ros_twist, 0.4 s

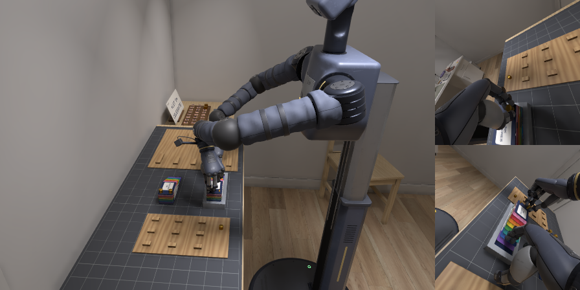R 424 -122 54, 1 2 -100, 4 100 2, 68, tips 15 5 124, 24 88 126, 6 88 125, -10 41 66, -22 39 59. L 452 70 90, 0 0 -100, 42 -91 0, 7, tips 15 -36 124, 24 -58 125, 6 -57 126, -10 -42 56, -22 -42 51. Base. Camera 390 1066 802, 3 -88 -47, -100 -3 0

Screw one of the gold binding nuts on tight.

right_twist: {linear: {x: 0.000, y: 0.000, z: 0.000}, angular: {x: 0.00, y: 0.00, z: 0.00}}
right_gripper: {position: 0.069}
right_thumb: {thumb_x: 0.000, thumb_y: 0.000, thumb_z: 0.000}
right_index: {index_x: 0.000, index_y: 0.000, index_z: 0.000}
right_middle: {middle_x: 0.000, middle_y: 0.000, middle_z: 0.000}
right_ring: {ring_x: 0.000, ring_y: 0.000, ring_z: 0.000}
right_little: {little_x: 0.000, little_y: 0.000, little_z: 0.000}
left_twist: {linear: {x: -0.002, y: -0.005, z: -0.001}, angular: {x: 0.00, y: -0.01, z: -1.89}}
left_gripper: {position: 0.000}
left_thumb: {thumb_x: 0.000, thumb_y: 0.000, thumb_z: 0.000}
left_index: {index_x: 0.000, index_y: 0.000, index_z: 0.000}
left_middle: {middle_x: 0.000, middle_y: 0.000, middle_z: 0.000}
left_ring: {ring_x: 0.000, ring_y: 0.000, ring_z: 0.000}
left_little: {little_x: 0.000, little_y: 0.000, little_z: 0.000}
cmd_vel: {linear: {x: 0.000, y: 0.000}, angular: {z: 0.000}}
